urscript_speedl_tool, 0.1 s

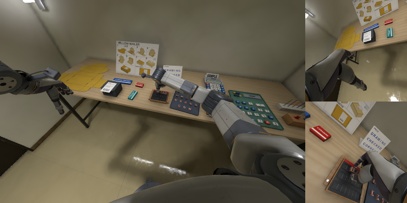R 48 514 613, 0 100 0, 25 0 97, 15, tips 15 26 124, 15 67 126, 7 44 70, -10 41 62, -22 40 56. L -374 316 303, 0 100 0, 26 0 -96, 96, tips 15 12 123, 21 -106 124, 4 -106 125, -13 -107 122, -28 -104 102. Base. Camera 573, 0 73 69, 100 0 0

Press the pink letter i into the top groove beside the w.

speedl(in_tool([-0.005, -0.030, 0.010, 0.00, 0.00, 0.00]), a=5) # right
rq_move(218) # right
set_thumb([0.000, 0.000, 0.000]) # right
set_index([0.000, 0.000, 0.000]) # right
set_middle([0.008, -0.012, 0.004]) # right
set_ring([0.000, -0.015, 0.001]) # right
set_little([0.004, -0.005, 0.013]) # right
speedl(in_tool([0.000, 0.000, 0.000, 0.00, 0.00, 0.00]), a=5) # left
rq_move(0) # left
set_thumb([0.000, 0.000, 0.000]) # left
set_index([0.000, 0.000, 0.000]) # left
set_middle([0.000, 0.000, 0.000]) # left
set_ring([0.000, 0.000, 0.000]) # left
set_little([0.000, 0.000, 0.000]) # left
set_base([0.000, 0.000, 0.00])
